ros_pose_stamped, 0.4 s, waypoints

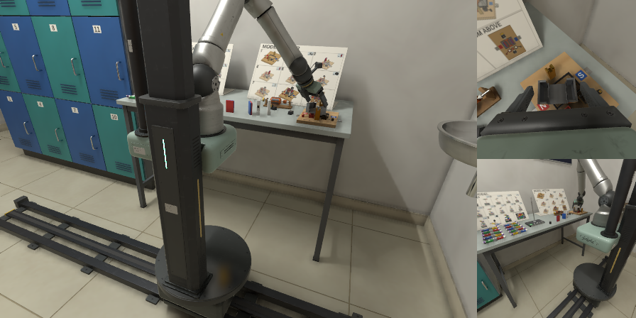R 542 -324 839, 55 -37 -75, -57 -82 0, 94. Base. Camera -733 -447 1141, 83 33 -44, 38 -92 2
pose: {position: {x: 0.5418, y: -0.3236, z: 0.8391}, orientation: {x: 0.893, y: -0.278, z: 0.338, w: 0.105}}
gripper: {position: 0.0944}
base: {forward: 0.0000, left: 0.0000, turn_left: 0.000}

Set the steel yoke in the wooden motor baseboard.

pose: {position: {x: 0.5447, y: -0.3265, z: 0.8229}, orientation: {x: 0.892, y: -0.278, z: 0.341, w: 0.106}}
base: {forward: 0.0000, left: 0.0002, turn_left: 0.000}
